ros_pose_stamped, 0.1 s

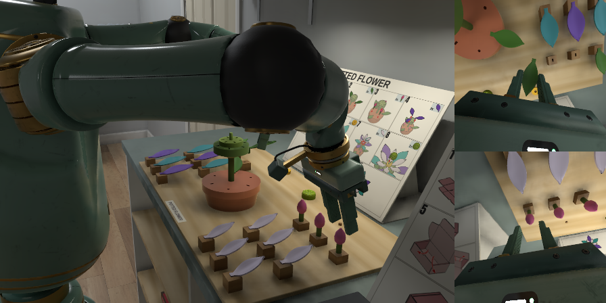R 513 -289 88, 30 0 -95, -1 100 0, 36. L 551 102 106, -22 11 -97, 42 91 1, 29. Base. Camera 97 -823 434, 34 88 -32, 93 -36 -1
right_pose: {position: {x: 0.5127, y: -0.2890, z: 0.0879}, orientation: {x: -0.005, y: 0.989, z: -0.001, w: 0.150}}
right_gripper: {position: 0.0356}
left_pose: {position: {x: 0.5512, y: 0.1020, z: 0.1063}, orientation: {x: -0.213, y: -0.969, z: -0.033, w: 0.119}}
left_gripper: {position: 0.0292}
base: {forward: 0.0000, left: 0.0000, turn_left: 0.000}

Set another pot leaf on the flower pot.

right_pose: {position: {x: 0.5126, y: -0.2890, z: 0.0881}, orientation: {x: -0.006, y: 0.989, z: 0.000, w: 0.151}}
left_pose: {position: {x: 0.5282, y: 0.0442, z: 0.1087}, orientation: {x: -0.330, y: -0.936, z: -0.044, w: 0.112}}
left_gripper: {position: 0.0231}
base: {forward: -0.0001, left: 0.0000, turn_left: 0.000}
